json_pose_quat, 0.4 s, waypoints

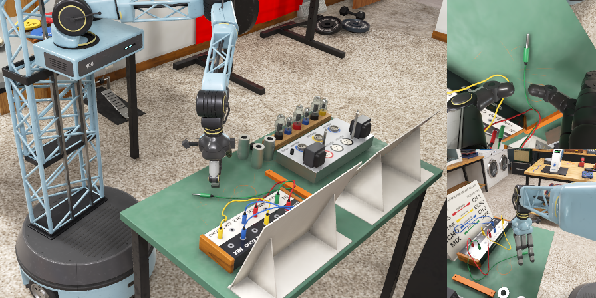R 709 -49 89, 9 5 -99, -47 88 0, 23, tips 0 -24 158, 30 118 162, 0 22 160, -30 125 157. Base. Camera 1485 -1294 1184, -43 71 -55, 83 55 5
{"arm": {"position": [0.709, -0.049, 0.089], "rotation": [0.051, -0.243, 0.968, 0.012], "gripper": 0.023, "thumb": [0.000, -0.024, 0.158], "index": [0.030, 0.118, 0.162], "middle": [0.000, 0.022, 0.160], "ring": [-0.030, 0.125, 0.157]}, "base": [0.000, 0.000, 0.000]}

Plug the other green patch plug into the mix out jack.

{"arm": {"position": [0.693, -0.042, 0.058], "rotation": [-0.029, -0.270, 0.962, 0.025], "index": [0.030, 0.124, 0.156], "middle": [0.000, 0.021, 0.160], "ring": [-0.030, 0.125, 0.156]}}
